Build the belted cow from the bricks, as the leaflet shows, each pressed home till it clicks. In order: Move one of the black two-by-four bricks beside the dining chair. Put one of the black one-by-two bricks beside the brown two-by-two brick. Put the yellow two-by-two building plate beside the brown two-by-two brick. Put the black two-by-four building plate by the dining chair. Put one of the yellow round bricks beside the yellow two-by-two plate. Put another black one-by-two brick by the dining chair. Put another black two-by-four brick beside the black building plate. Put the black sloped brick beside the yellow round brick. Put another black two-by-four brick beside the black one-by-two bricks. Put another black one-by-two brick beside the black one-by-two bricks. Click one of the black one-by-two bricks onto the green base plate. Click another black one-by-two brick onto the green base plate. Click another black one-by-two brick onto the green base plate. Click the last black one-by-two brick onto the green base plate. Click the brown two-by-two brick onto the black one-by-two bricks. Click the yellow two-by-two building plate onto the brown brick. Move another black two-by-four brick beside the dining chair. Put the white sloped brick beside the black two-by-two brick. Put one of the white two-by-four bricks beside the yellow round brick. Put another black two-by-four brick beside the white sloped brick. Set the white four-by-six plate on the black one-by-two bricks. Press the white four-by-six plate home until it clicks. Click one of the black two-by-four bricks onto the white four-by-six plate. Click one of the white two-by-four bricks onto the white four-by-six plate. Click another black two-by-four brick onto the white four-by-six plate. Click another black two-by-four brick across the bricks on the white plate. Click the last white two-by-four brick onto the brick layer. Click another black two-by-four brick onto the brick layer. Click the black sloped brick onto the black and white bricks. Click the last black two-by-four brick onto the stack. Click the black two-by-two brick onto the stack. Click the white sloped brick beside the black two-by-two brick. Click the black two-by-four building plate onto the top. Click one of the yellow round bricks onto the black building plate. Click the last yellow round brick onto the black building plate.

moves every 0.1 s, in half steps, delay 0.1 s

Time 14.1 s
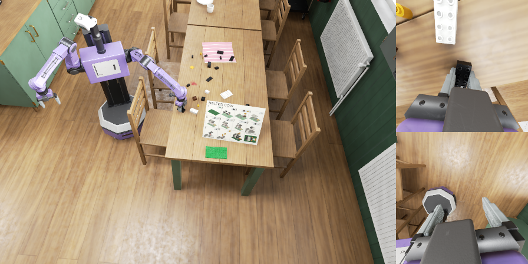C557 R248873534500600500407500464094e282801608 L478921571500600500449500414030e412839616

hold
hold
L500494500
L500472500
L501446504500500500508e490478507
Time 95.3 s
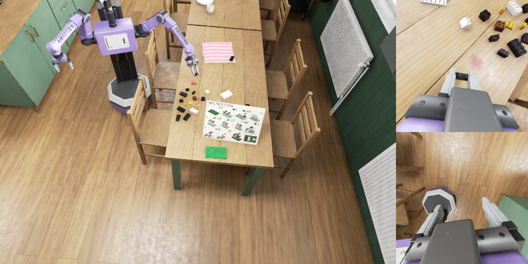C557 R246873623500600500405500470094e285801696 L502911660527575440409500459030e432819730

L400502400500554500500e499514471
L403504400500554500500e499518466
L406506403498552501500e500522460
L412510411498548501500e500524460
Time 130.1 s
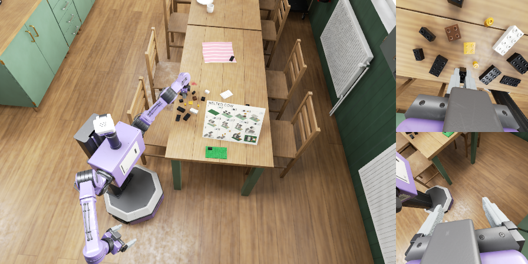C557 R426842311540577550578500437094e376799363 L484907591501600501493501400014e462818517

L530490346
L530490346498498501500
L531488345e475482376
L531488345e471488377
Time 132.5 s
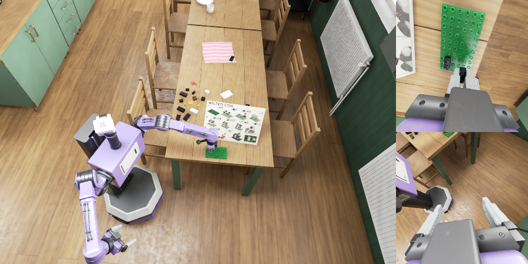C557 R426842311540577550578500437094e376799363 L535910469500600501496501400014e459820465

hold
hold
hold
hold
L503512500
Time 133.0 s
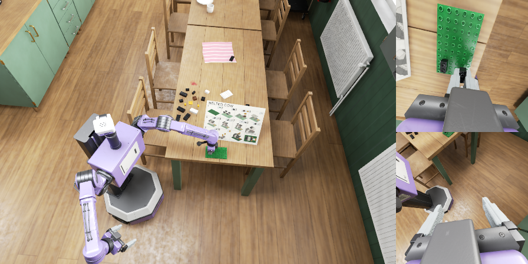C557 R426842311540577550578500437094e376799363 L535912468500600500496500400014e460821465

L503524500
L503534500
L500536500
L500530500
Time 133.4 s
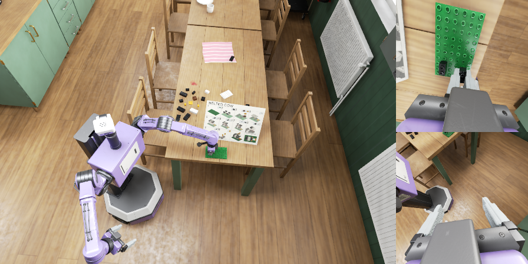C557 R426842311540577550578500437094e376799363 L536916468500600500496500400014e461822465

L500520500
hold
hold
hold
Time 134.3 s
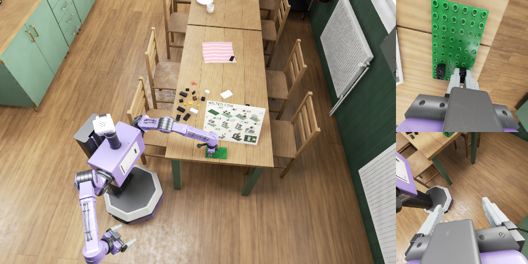C557 R426842311540577550578500437094e376799363 L536920468501600500496500400014e462824465

L500524500
hold
hold
hold
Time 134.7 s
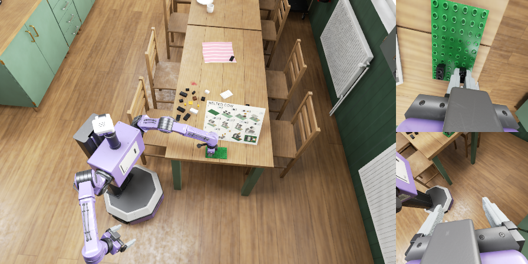C557 R425842311540576550578500437094e376799363 L536920468501600500496500400014e463824465

L500512500
L500504500
L500500500
L500500500500500500510
L500500500500500500509
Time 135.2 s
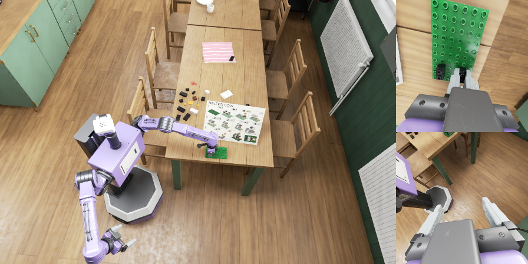C557 R426842311540577550578500437094e376799363 L536920468500600500496500400016e462824465

hold
hold
L500494500
L498470501e489492496
L495444506500500500512
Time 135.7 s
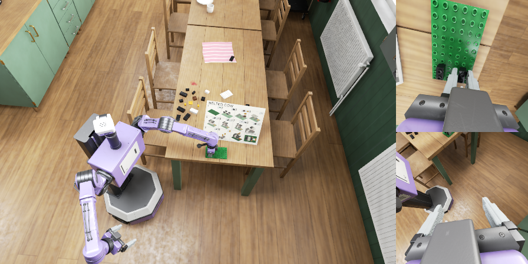C557 R426842311540577550578500437094e376799363 L536919468500600500496500400023e462823465

L474426529500498500500
L449426558
L423442584500496500500
L408462601
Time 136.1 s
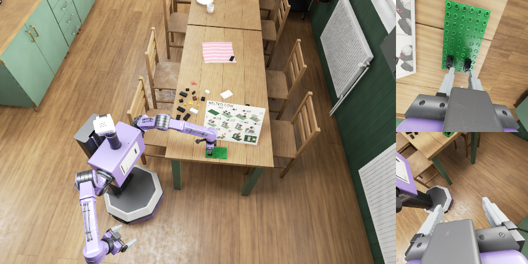C557 R426842311540577550578500437094e376799363 L530908475501600500497500400035e455816467

L402476610501496502500e437444527
L400484614e443452530
L405488620501496502500e451458534
L411490626e459464543
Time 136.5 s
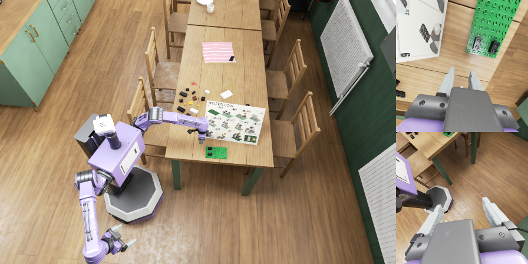C557 R426842311540577550578500437094e376799363 L515904492501600500499500400035e445807472

L422494633498496501500e473470550
L431496638501496502500
L442500643501496502500
L450502647501496502500
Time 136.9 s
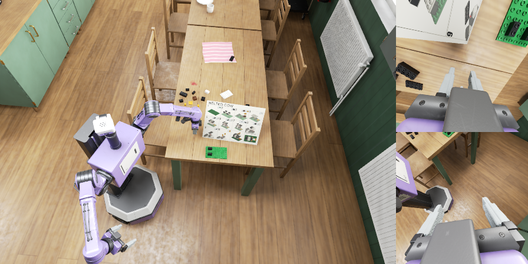C557 R426842311540577550578500437094e376799363 L504903513500600500501500400035e442803480

L458506648501496502500e521498564
L463508652501496502500e531508559
L470508654501496502500e538514564
L475508653503496500500e537516577
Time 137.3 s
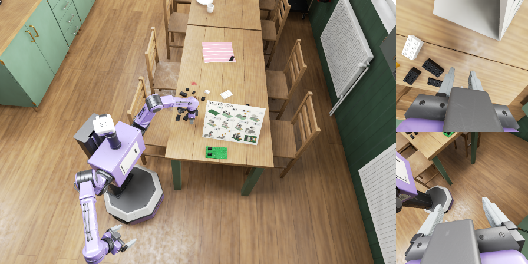C557 R426842311540577550578500437094e376799363 L499904533500600499503499400035e444802488

L479510656503496500500e534518589
L481510656502496499500e530522595
L481512656e530530597
L481512656503496500500e538540589
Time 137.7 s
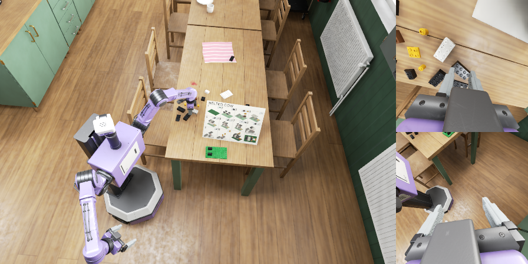C557 R426842311540577550578500437094e376799363 L496905559500600499505499400035e450806505

L481512656503496500500e536546588
L481510656503496500500e529550593
L481510656503496500500
L481510656503496500500
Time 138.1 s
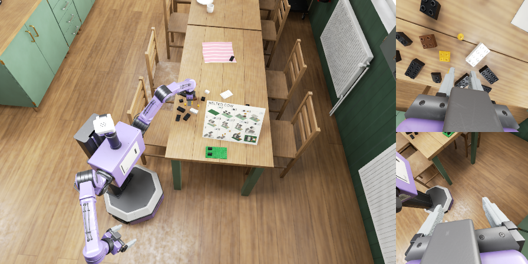C557 R426842311540577550578500437094e376799363 L494907579500600499507499400035e454811515

L480512657503496500500
L481512656e512584603
L481512656502496499500e508598604
L483512652
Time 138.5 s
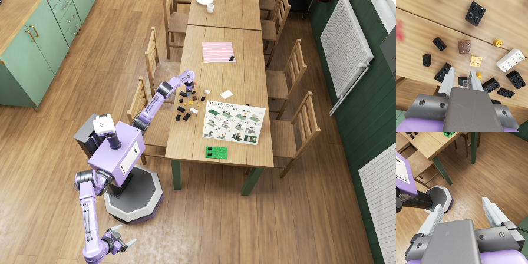C557 R426842311540577550578500437094e376799363 L491908603500600499509499400035e455821532

L486516632503496500500
L486522605
L490520567
L495512536
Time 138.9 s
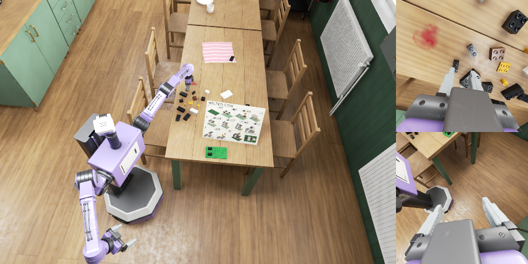C557 R426842311540577550578500437094e376799363 L489912624500600499511499401035e454840549

hold
hold
hold
hold
L498514501
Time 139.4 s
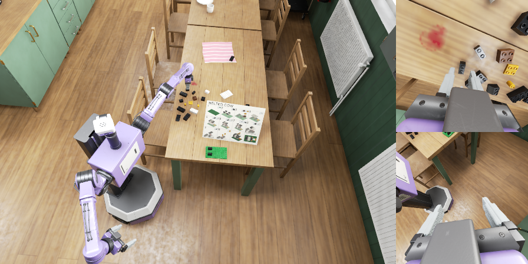C557 R426842311540577550578500437094e376799363 L488912626500600500511500401035e453843551

L498526501500500500495
L497536500
L500538500
L500538500
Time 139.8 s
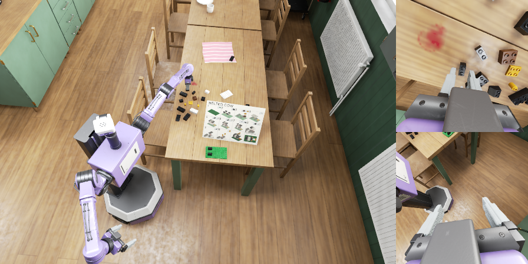C557 R426842311540577550578500437094e376799363 L488915626500600500511500401030e454844551

L500534500
L500524500
hold
hold
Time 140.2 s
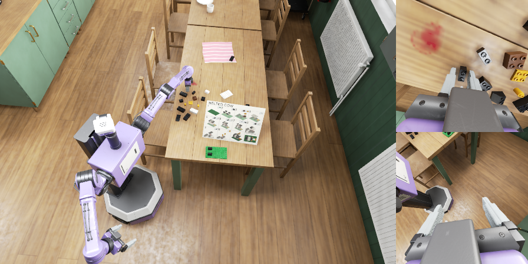C557 R426842311540577550578500437094e376799363 L488920626500600500511500401030e454846552

hold
L500500500500500500470
hold
hold
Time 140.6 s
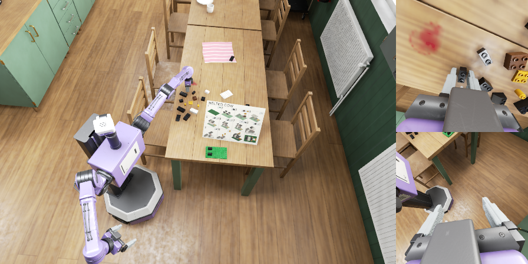C557 R426842311540577550578500437094e376799363 L488921626500600500511500401014e454846552

hold
L500496500
L500472497
L502446486
L507430452
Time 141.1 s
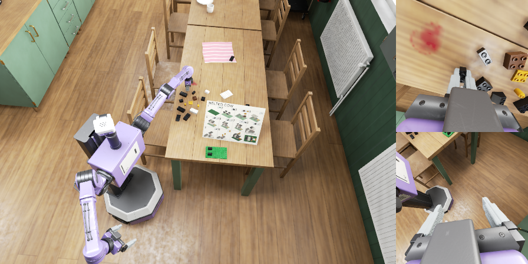C557 R426842311540577550578500437094e376799363 L488918626500600500511500401014e454844551

L508432414500502500500
L512446379
L513460360
L513470350498504501500e515402379
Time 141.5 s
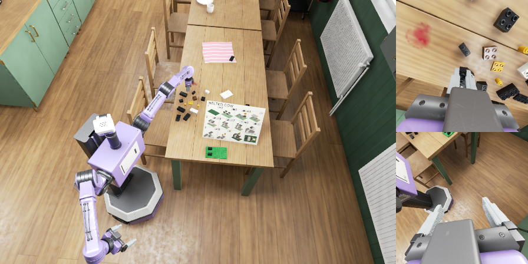C557 R426842311540577550578500437094e376799363 L490909611500600501510501401014e456827538

L514474348e509416378
L515476346498504501500e503428380
L515476346498504501500e495436382
L515478346e489446384
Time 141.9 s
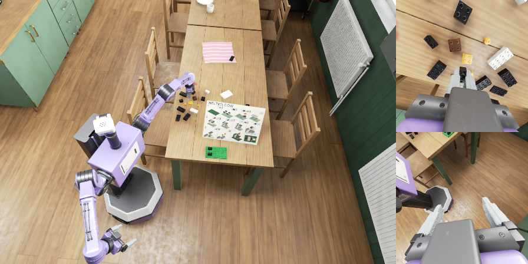C557 R426842311540577550578500437094e376799363 L492905590500600501508501400014e457817524

L515478346497504500500e484452385
L517478348497504500500
L518478347
L517478348498504501500
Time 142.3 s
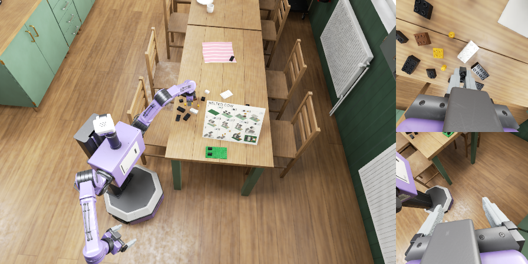C557 R426842311540577550578500437094e377799363 L495901564501600501506501400014e454808501

L517478348498504501500
L517476348498504501500e457486392
L518476347498504501500e455492396
L521478347498504501500e456498401
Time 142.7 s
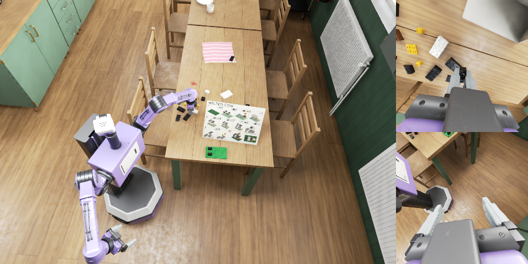C557 R426842311540577550578500437094e377799363 L497898544501600501504501400014e449805489

L528482350498504501500e458504409
L540488353498504501500e470510423
L555494359498504501500e484516435
L574502365497504500500e505522449
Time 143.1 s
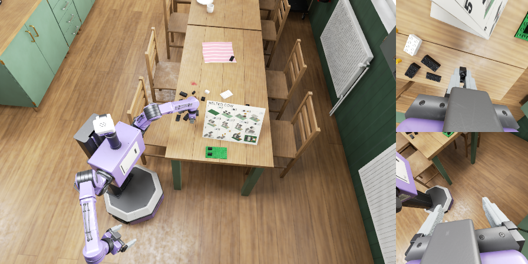C557 R426842311540577550578500437094e376799363 L502895521500600501503501400014e443805473

L590510376497504500500e523526468
L604518388497504500500e541524495
L615522397497504500500
L624528408497504500500
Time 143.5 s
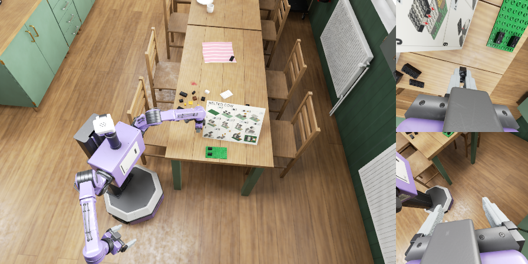C557 R426842311540577550578500437094e376799363 L515897502500600501501501400014e445809467

L630532416499504498500
L633534424499504498500
L632536427499504498500
L623538434499504498500
